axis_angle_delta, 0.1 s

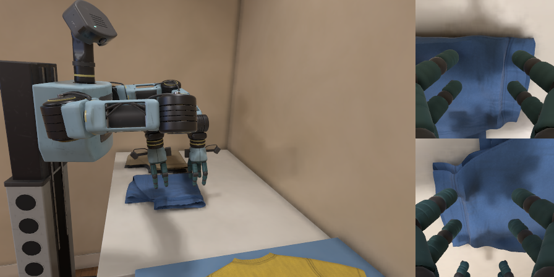R 301 -5 86, 14 1 -99, -11 99 0, 52, tips 19 -34 131, 19 34 131, -19 34 131, -19 -34 131. L 444 8 85, 5 0 -100, 11 -99 0, 51, tips 19 34 131, 19 -33 131, -19 -33 131, -19 33 131. Base. Camera 304 -890 492, 18 95 -26, 98 -17 7

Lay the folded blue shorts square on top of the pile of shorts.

right position: -1.2 2.5 1.1; rotation: -0.13 0.99 -0.02 1.6; gripper: 5.3; thumb: 0.0 0.0 0.0; index: 0.0 0.0 0.0; middle: 0.0 0.0 0.0; ring: 0.0 0.0 0.0
left position: -0.3 2.6 1.2; rotation: 0.26 -0.97 0.03 1.5; gripper: 5.2; thumb: 0.0 0.0 0.0; index: 0.0 0.0 0.0; middle: 0.0 -0.1 0.0; ring: 0.0 0.0 0.0
base: 0.0 0.0 0.0
